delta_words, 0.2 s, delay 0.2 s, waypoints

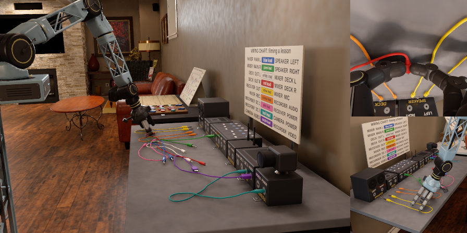R -153 458 1788, 39 90 19, -20 -12 97, 5, tips 0 -16 158, 30 124 157, 0 11 162, -30 110 169. Camera 469, -1 20 98, 100 3 0

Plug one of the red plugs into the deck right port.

R right 0 tipaway 0 open 9t500493499i500499501m500506499r500499501
